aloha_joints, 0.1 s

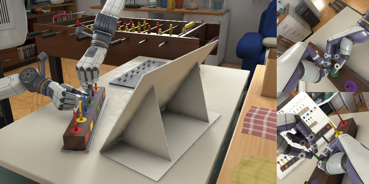R joints -7 -2 -53 106 -65 -47 138, 438 129 73, 62 73 -28, 76 -65 0, 0, tips 15 39 124, 16 56 125, 7 45 63, -10 43 56, -22 42 51. L joints 104 53 -124 117 105 -31 -28, 445 134 110, 0 0 -100, -22 98 0, 0, tips 15 -39 124, 16 -55 125, 7 -44 72, -10 -40 65, -21 -39 58. Torso joints 655. Base. Camera 1098 -397 448, -58 71 -40, 78 63 0
[1.812, 0.931, -2.164, 2.047, 1.829, -0.544, -0.485, 0.00, 0.015, -0.039, 0.124, 0.016, -0.055, 0.125, 0.007, -0.044, 0.072, -0.010, -0.040, 0.065, -0.021, -0.039, 0.058, -0.126, -0.034, -0.931, 1.857, -1.136, -0.827, 2.405, 0.00, 0.015, 0.039, 0.124, 0.016, 0.056, 0.125, 0.007, 0.045, 0.063, -0.010, 0.043, 0.056, -0.022, 0.042, 0.051, 0.655, 0.000, 0.000, 0.000]

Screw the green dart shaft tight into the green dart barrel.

[1.811, 0.931, -2.164, 2.047, 1.829, -0.544, -0.486, 0.00, 0.016, -0.050, 0.120, 0.018, -0.045, 0.121, 0.007, -0.044, 0.069, -0.010, -0.040, 0.062, -0.020, -0.039, 0.056, -0.125, -0.034, -0.931, 1.856, -1.137, -0.827, 2.405, 0.00, 0.016, 0.049, 0.121, 0.017, 0.046, 0.121, 0.007, 0.045, 0.063, -0.010, 0.043, 0.055, -0.022, 0.042, 0.051, 0.655, 0.000, 0.000, 0.000]
